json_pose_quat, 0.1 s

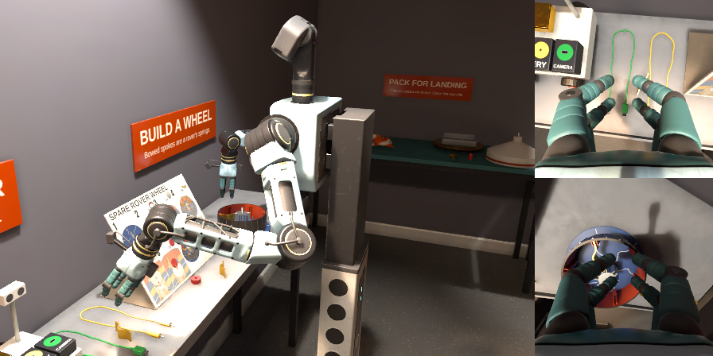R 416 -266 141, 10 -11 -99, 34 -93 13, 20, tips 19 -18 131, 19 18 131, -19 18 131, -19 -18 131. L 335 529 160, 52 9 -85, 10 -99 -4, 23, tips 19 19 131, 19 -20 131, -19 -20 131, -19 20 131. Base. Camera -326 1339 762, 32 -90 -30, -94 -34 2
{"right": {"position": [0.416, -0.266, 0.141], "rotation": [0.061, 0.982, 0.174, 0.038], "gripper": 0.020, "thumb": [0.019, -0.018, 0.131], "index": [0.019, 0.018, 0.131], "middle": [-0.019, 0.018, 0.131], "ring": [-0.019, -0.018, 0.131]}, "left": {"position": [0.335, 0.529, 0.160], "rotation": [0.035, -0.960, -0.044, -0.274], "gripper": 0.023, "thumb": [0.019, 0.019, 0.131], "index": [0.019, -0.020, 0.131], "middle": [-0.019, -0.020, 0.131], "ring": [-0.019, 0.020, 0.131]}, "base": [0.000, 0.000, 0.000]}

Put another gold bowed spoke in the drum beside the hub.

{"right": {"position": [0.428, -0.287, 0.148], "rotation": [0.083, 0.979, 0.133, 0.128], "thumb": [0.019, -0.018, 0.130], "index": [0.019, 0.019, 0.131]}, "left": {"position": [0.349, 0.517, 0.157], "rotation": [-0.001, -0.955, 0.031, -0.295], "gripper": 0.017, "thumb": [0.019, 0.018, 0.131], "index": [0.019, -0.018, 0.131], "middle": [-0.019, -0.018, 0.131], "ring": [-0.019, 0.018, 0.131]}}
